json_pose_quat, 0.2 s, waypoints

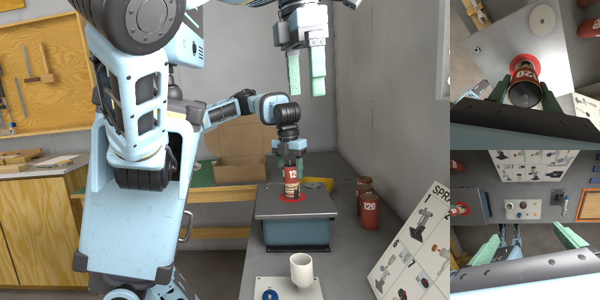R 357 -298 514, 0 0 -100, 0 -100 0, 110. L 427 112 220, -1 0 -100, 67 -74 -1, 58. Base. Camera 194 -794 531, 2 98 -21, 99 -5 -12
{"right": {"position": [0.357, -0.298, 0.514], "rotation": [0.001, -1.000, 0.000, -0.001], "gripper": 0.110}, "left": {"position": [0.427, 0.112, 0.220], "rotation": [0.002, -0.934, -0.358, 0.003], "gripper": 0.058}, "base": [0.000, 0.000, 0.000]}

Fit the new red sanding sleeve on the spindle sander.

{"right": {"position": [0.358, -0.299, 0.514]}, "left": {"rotation": [0.001, -0.934, -0.358, 0.002], "gripper": 0.055}}
